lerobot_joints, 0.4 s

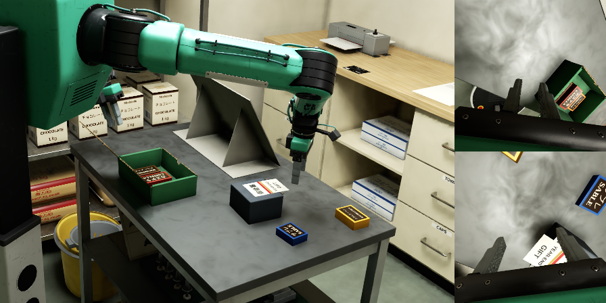R joints 78 70 -109 89 -94 59 103, 528 -527 962, 0 0 -100, -99 -14 0, 82. L joints 76 41 -108 100 -94 46 58, 543 123 967, 1 -37 -93, 1 -93 37, 26. Torso joints 841. Base. Camera -1038 -996 1763, 83 37 -42, 43 -90 6
{"right_j1.pos": 77.5, "right_j2.pos": 70.2, "right_j3.pos": -108.6, "right_j4.pos": 89.0, "right_j5.pos": -94.2, "right_j6.pos": 59.4, "right_j7.pos": 102.5, "right_grip.pos": 74, "left_j1.pos": 76.2, "left_j2.pos": 40.6, "left_j3.pos": -108.1, "left_j4.pos": 99.9, "left_j5.pos": -94.3, "left_j6.pos": 45.9, "left_j7.pos": 58.3, "left_grip.pos": 24, "t1.pos": 840.6, "forward.pos": 0.0, "left.pos": 0.0, "turn_left.pos": 0.0}

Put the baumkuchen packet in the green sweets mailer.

{"right_j1.pos": 71.6, "right_j2.pos": 68.6, "right_j3.pos": -104.6, "right_j4.pos": 68.1, "right_j5.pos": -84.2, "right_j6.pos": 57.9, "right_j7.pos": 106.5, "right_grip.pos": 74, "left_j1.pos": 75.9, "left_j2.pos": 40.4, "left_j3.pos": -108.2, "left_j4.pos": 99.5, "left_j5.pos": -94.4, "left_j6.pos": 45.6, "left_j7.pos": 58.1, "left_grip.pos": 24, "t1.pos": 844.7, "forward.pos": 0.1, "left.pos": 0.0, "turn_left.pos": 0.0}
